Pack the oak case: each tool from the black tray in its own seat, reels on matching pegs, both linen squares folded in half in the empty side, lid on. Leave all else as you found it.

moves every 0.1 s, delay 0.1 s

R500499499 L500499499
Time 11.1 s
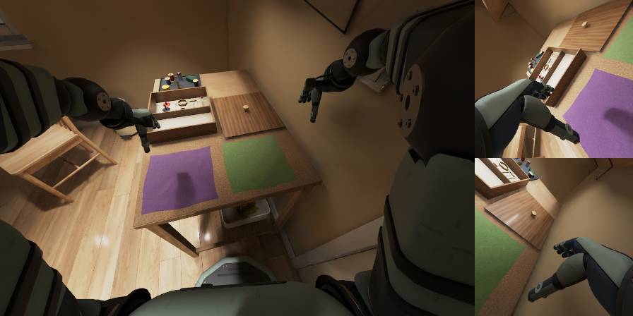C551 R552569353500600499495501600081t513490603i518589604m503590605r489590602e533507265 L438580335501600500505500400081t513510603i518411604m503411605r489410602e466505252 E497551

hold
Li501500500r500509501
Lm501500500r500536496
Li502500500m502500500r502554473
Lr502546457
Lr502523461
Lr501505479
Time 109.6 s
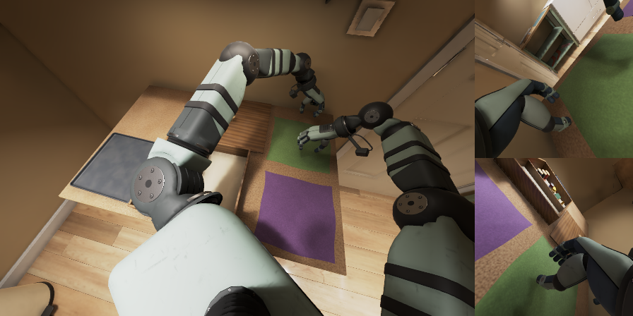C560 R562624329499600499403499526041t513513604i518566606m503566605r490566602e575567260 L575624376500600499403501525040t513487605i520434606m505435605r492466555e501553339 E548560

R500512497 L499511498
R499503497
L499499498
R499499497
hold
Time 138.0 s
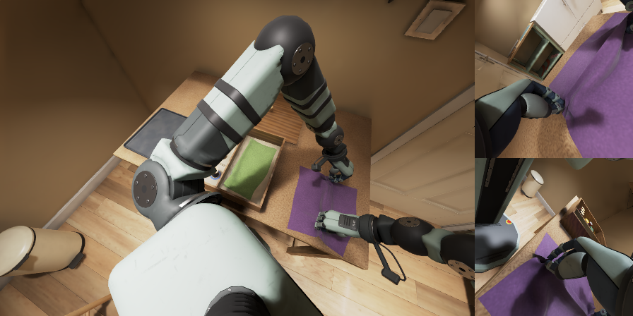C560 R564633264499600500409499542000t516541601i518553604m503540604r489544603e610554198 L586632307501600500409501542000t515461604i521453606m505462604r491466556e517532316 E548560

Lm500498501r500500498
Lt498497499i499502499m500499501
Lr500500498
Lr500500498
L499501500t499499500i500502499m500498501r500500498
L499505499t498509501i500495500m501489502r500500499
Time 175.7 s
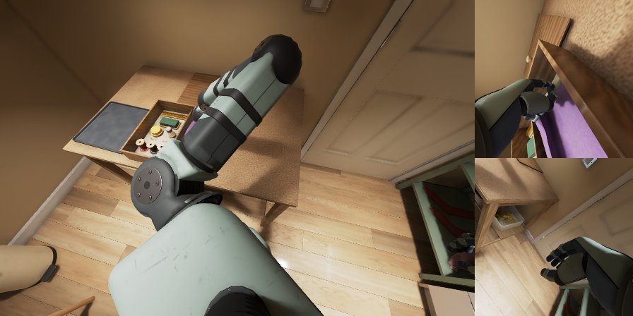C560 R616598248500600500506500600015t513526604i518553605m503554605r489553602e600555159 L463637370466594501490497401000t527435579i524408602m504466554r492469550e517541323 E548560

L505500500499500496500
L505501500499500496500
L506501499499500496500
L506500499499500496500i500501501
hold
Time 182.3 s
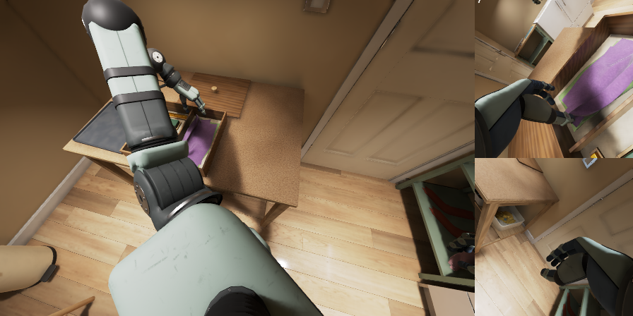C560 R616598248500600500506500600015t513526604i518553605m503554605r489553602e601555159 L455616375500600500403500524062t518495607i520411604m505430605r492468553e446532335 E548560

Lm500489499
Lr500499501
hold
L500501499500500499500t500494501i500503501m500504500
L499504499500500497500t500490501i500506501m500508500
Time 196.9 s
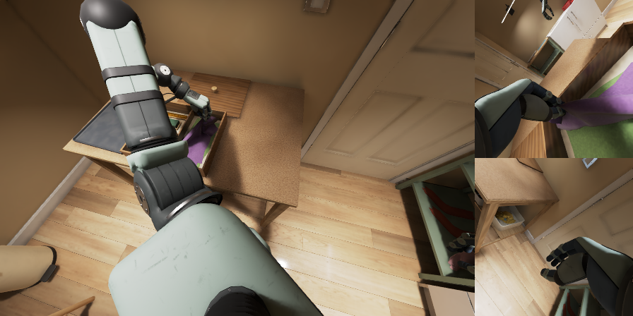C560 R616598248500600500506500600015t513526604i518553605m503554605r489553602e601555159 L469618365519598495405520524000t512469606i521462604m504460607r492464546e446531334 E548560

L501511501498500494500
L496513504499500495500
L494513506499500496500
L493510507
L491509507500500499500
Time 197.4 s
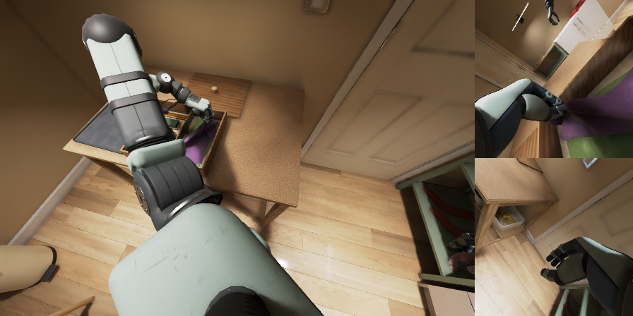C560 R616598248500600500506500600015t513526604i518553605m503554605r489553602e601555159 L470622366529595492407530523000t512469606i521462604m504460607r492464546e439539336 E548560

L490509507500500498500
L490509507
L490509507500500499500
L490508507500500499500
L490508506500500498500
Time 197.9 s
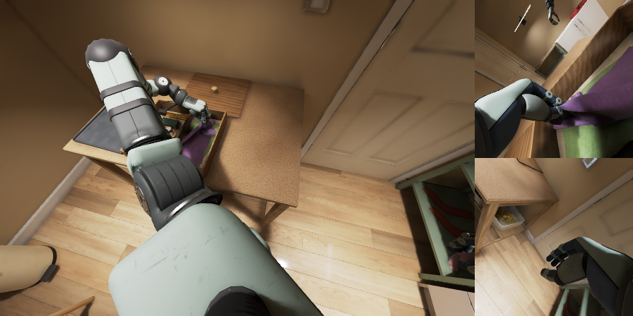C560 R616598248500600500506500600015t513526604i518553605m503554605r489553602e601555159 L465628371531595492408532523000t512469606i521462604m504460607r492464546e432549337 E548560

L490507505
L490507505500500499500
L491507505500500499500
L491507505500500499500
L491507504500500499500
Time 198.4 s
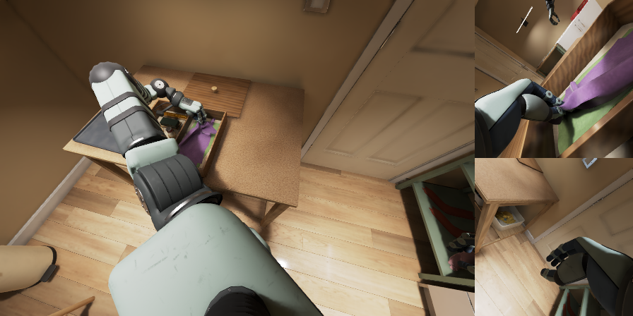C560 R616598248500600500506500600015t513526604i518553605m503554605r489553602e601555159 L460632374534594491409535523000t512469606i521462604m504460607r492464546e426560336 E548560

L492507504500500498500
L494504502500500499500
hold
hold
hold
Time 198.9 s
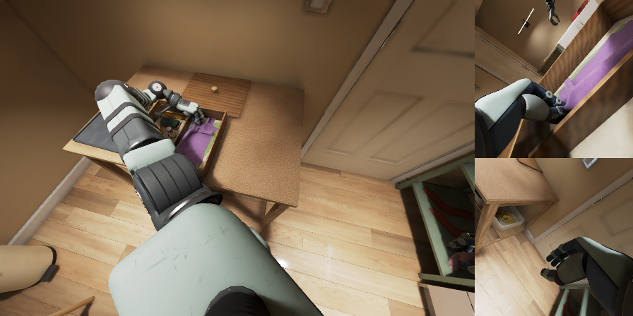C560 R616598248500600500506500600015t513526604i518553605m503553605r489553602e601555159 L457635376535593491410536522000t512469606i521462604m504460607r492464546e423569334 E548560

L500499499
hold
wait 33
L498499499500500501500
L497500499501500503500
L496500500501500504500
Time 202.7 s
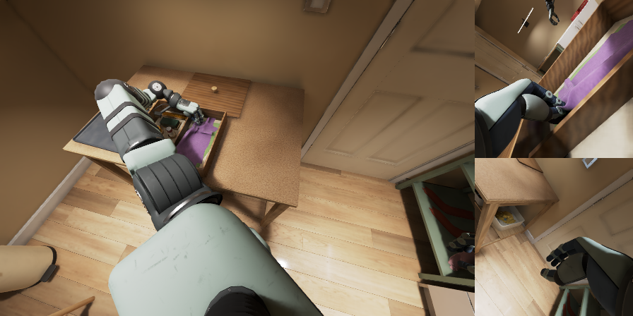C560 R616598248500600500506500600015t513526604i518553605m503553605r489553602e601555159 L456635376534594491409535523000t512469606i521462604m504460607r492464546e423568334 E548560

L496500500501500503500i496506497
Lt502484494i498502499m501505496r500501502
Lt501497498i499493501m501494499r500502505
Lt501506499i500485501m502485500r500501506
Lt501508499i501485501m501486499r500501507
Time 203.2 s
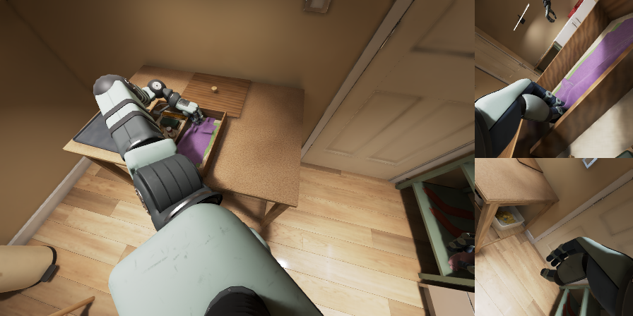C560 R616598248500600500506500600015t513526604i518553605m503554605r489553602e601555159 L455635376531595492408532523000t512468605i520459605m505457606r492465549e424566335 E548560

Lt501509500i500486499
Lt500505500i500493499m500497499r500501503
Li499498500
L499498499
L497493499
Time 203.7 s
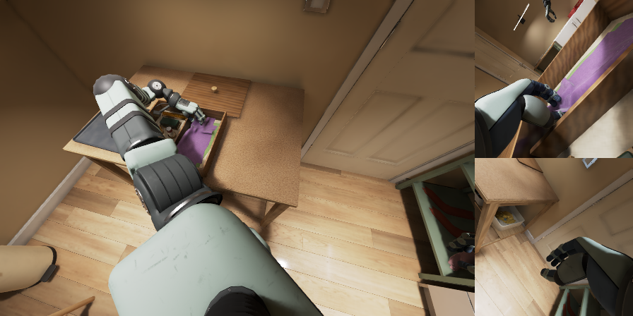C560 R616598248500600500506500600015t513526604i518553605m503554605r489553602e601555159 L455635376531595492408532523018t513476604i520445605m506445605r492466555e424566335 E548560

L495487499
L495484500
L496483499500500501500t500502500i500498500m500498500
L499482498501500504500t500505500i500495500m500495500
L503479496502500509500t500505500i500494500m500495500
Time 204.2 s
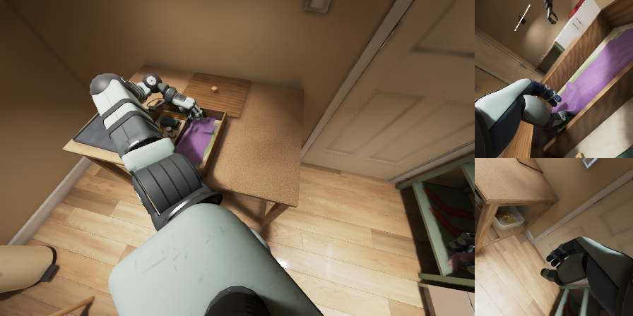C560 R616598248500600500506500600015t513526604i518553605m503554605r489553602e601555159 L453628376529596493407530523022t513478604i519443605m506443605r492466555e424561334 E548560

L507475493503500514500t500504500m500496500e536435505
L510474491504500516500e546432499
L510475491505500516500e547442495
L507481492504500514500
L503489495502500508500
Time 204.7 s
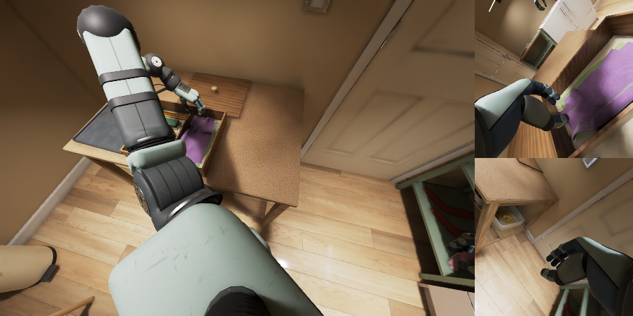C560 R616598248500600500506500600015t513526604i518553605m503554605r489553602e600554159 L456616374505600499403505524030t513482604i519439605m506439605r492466555e441535335 E548560

hold
hold
hold
hold
L501499499
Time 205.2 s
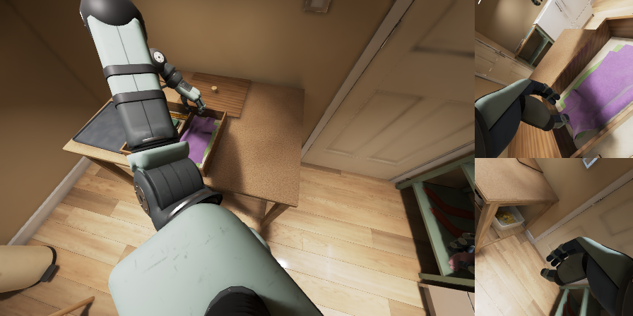C560 R616598248500600500506500600015t513526604i518553605m503554605r489553602e601554159 L457615373500600500403500524030t513482604i519439605m506439605r492466555e448530334 E548560

hold
hold
hold
L502500497500494500500
L504501495500488500500
L507502494500484500500
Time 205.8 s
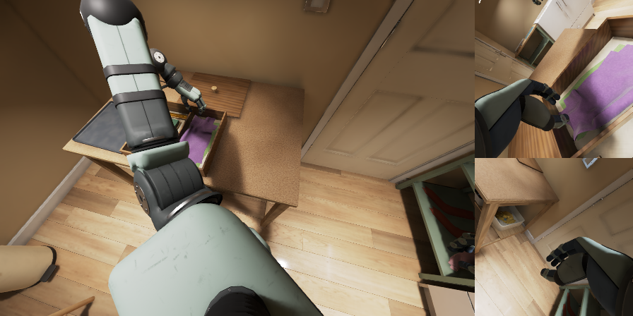C560 R616598248500600500506500600015t513526604i518553605m503554605r489553602e601554159 L457615373501600500402501521030t513482604i519439605m506439605r492466555e448529334 E548560

L508502494500483500500
L508503493500482500500
L507503493500481500500
L507503493500481500500
L507503494500481500500
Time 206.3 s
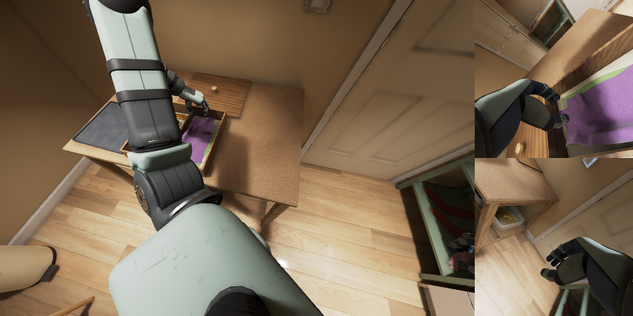C560 R616598248500600500506500600015t513526604i518553605m503554605r489553602e601554159 L461617370500600500401500490030t513482604i519439605m506439605r492466555e454523331 E548560

L507504494500481500500
L507505494500481500500t500502500i500499500m500498500
L506506495500482500500
L505506495500482500500t500502500
L505507495500481500500i500499500
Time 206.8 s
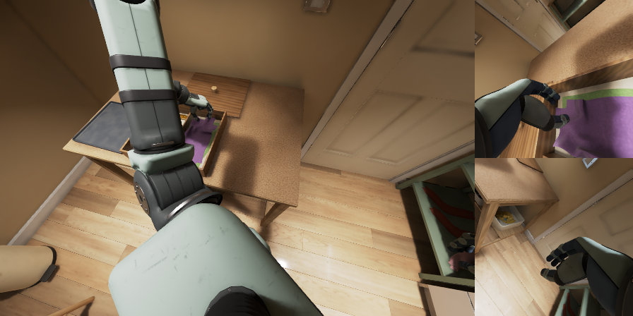C560 R616598248500600500506500600015t513526604i518553605m503554605r489553602e601554159 L465619368501600500410500457032t513483604i519438605m506438605r492466555e460519328 E548560

L505507496500481500500
L504508497500481500500
L503508497500481501500
L503509497500481501500
L503510497500481500500
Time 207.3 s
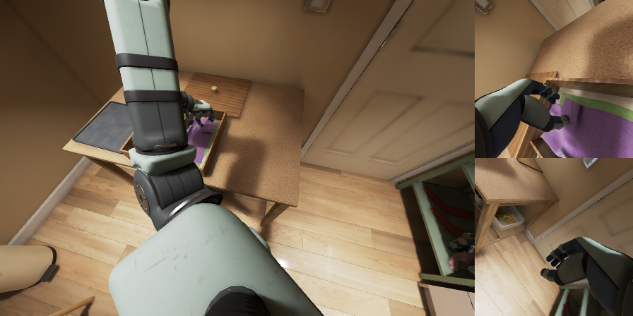C560 R616598248500600500506500600015t513526604i518553605m503554605r489553602e601554159 L468624366500600500430500429034t512484604i520437605m506437605r492466555e465517327 E548560

L503510497501482500500
L502510498501482500500
L502508498500484500500
L502506498500487500500
L501503498500493500500
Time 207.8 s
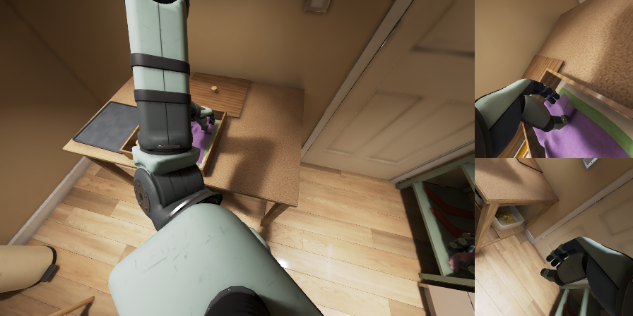C560 R616598248500600500506500600015t513526604i518553605m503554605r489553602e601554159 L469629365500600500457500410034t512484604i520437605m506437605r492466555e472518328 E548560

hold
hold
hold
hold
hold
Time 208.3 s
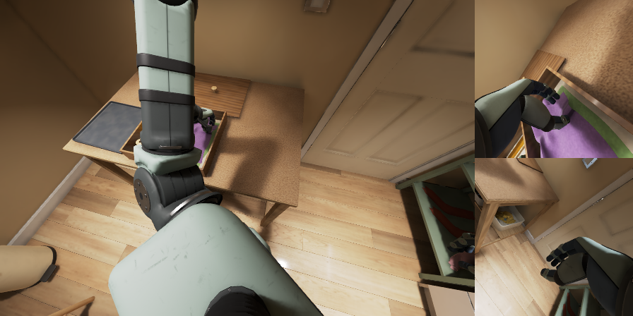C560 R616598248500600500506500600015t513526604i518553605m503554605r489553602e600555159 L470630365500600500463500407034t512484604i520437605m506437605r492466555e474519328 E548560

hold
L499506501
L499512502
L499515502
L499514501
L499508500
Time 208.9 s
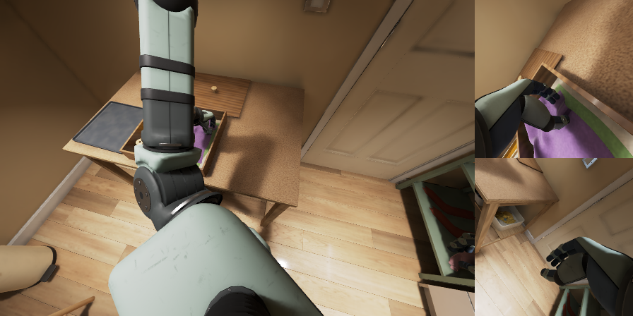C560 R616598248500600500506500600015t513526604i518553605m503554605r489553602e601554159 L470635366500600500463500407034t512484604i520437605m506437605r492466555e472523332 E548560

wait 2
Lt500498500i500502500m500501500
Lt500495500i500505500m500505500
Li500505500
Lt500495500i500505500m500505500
Lt500496500i500506500m500505500
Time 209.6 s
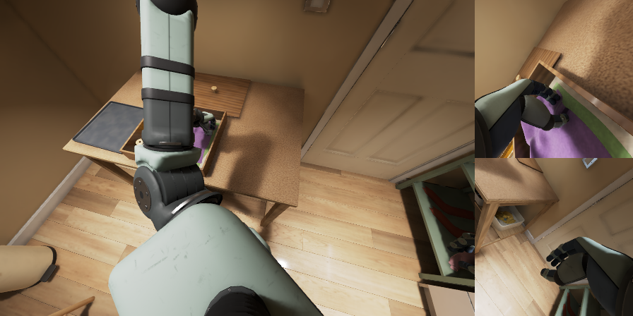C560 R616598248500600500506500600015t513526604i518553605m503554605r489553602e600555159 L470636366500600500463500407026t513480604i520441606m506441605r492466555e472524333 E548560

Lt500496500i500506500m500505500
Lt500496500i500506500m500505500
Lt500496500i500506500m500505500
Lt500496500i500506500m500505500
Lt500496500i500506500m500505500
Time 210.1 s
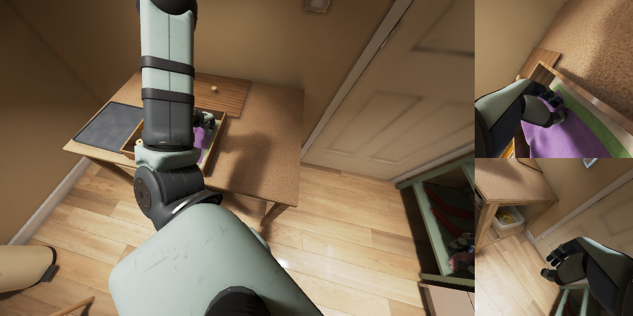C560 R616598248500600500506500600015t513526604i518553605m503554605r489553602e600555159 L470636366500600500463500407013t513475604i520449606m506448605r492466555e472524333 E548560

Lt500496500i500506500m500505500
Lt500495500i500506499m500505500
Lt500495500i500507498m500505500
Lt500495500i500506498m500505500
Lt500495500m500506500
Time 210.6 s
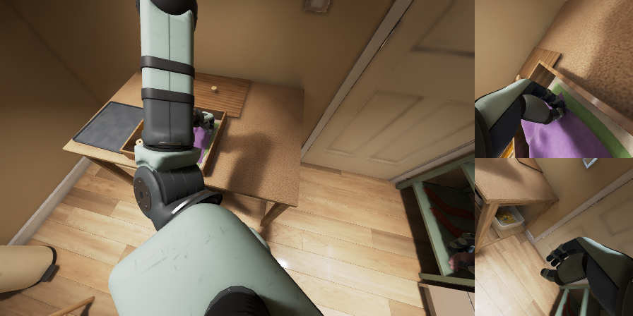C560 R616598248500600500506500600015t513526604i518553605m503554605r489553602e600555159 L470636366500600500463500407000t513469605i520458605m506455605r492466555e472524333 E548560

Lt500493499m500506499
Lt500492499
Lt501492498i499501500m499505498
Lt501485495i498505498m498508496r500500498
Lt502479492i496508497m498512494
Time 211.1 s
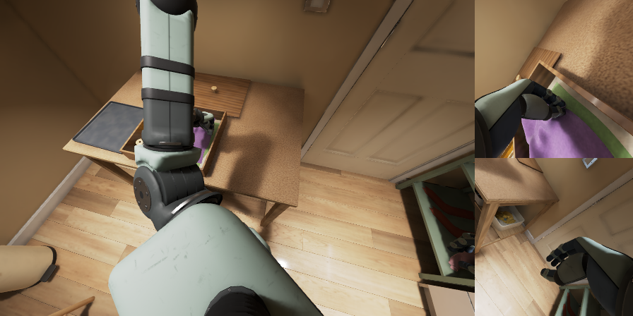C560 R616598248500600500506500600015t513526604i518553605m503554605r489553602e600555159 L470636366500600500463500407000t512468606i521459605m507458607r492466555e472524333 E548560

Lt502478491i496509496m498512493r500500497
Lt503478491
Lr500500498
Lr500500498
Lr500500498
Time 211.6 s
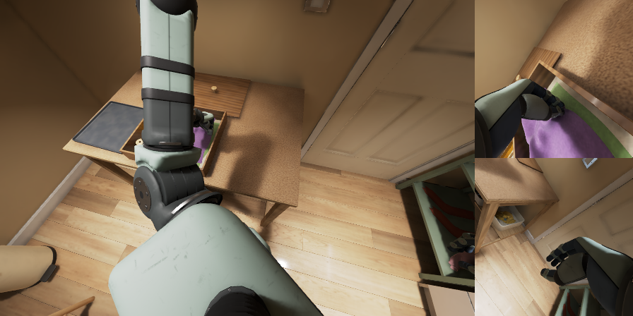C560 R616598248500600500506500600015t513526604i518553605m503554605r489553602e601555159 L470636366500600500463500407000t511467605i518459605m505459606r492466552e472524333 E548560

Lr500500498
Lr500500498
Lr500500498
Lr500499498
hold
Lr500499499
Lr500499499
hold
Lr500499499
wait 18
L499497500
L500494501
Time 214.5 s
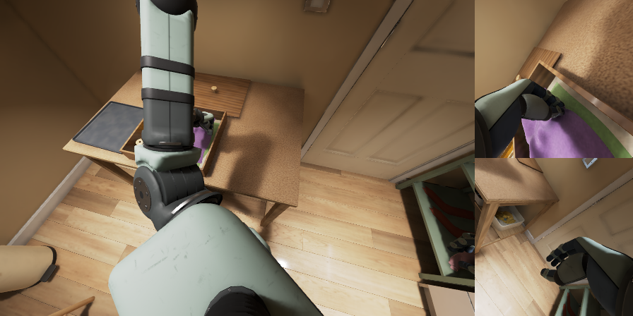C560 R616598248500600500506500600015t513526604i518553605m503554605r489553602e600555159 L470636366500600500463500407000t511467605i518459605m505459606r492464547e472524333 E548560

L500493503
L500494505
L500496507
L500498508
L500499509
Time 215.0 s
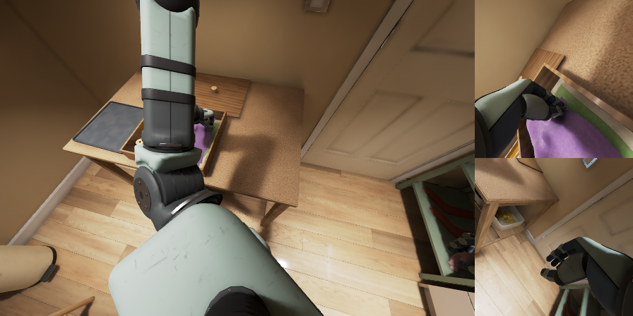C560 R616598248500600500506500600015t513526604i518553605m503554605r489553602e600555159 L470633368500600500463500407000t511467605i518459605m505459606r492464547e474522331 E548560

L500498509
L500498508
L500498507
L500499504
hold
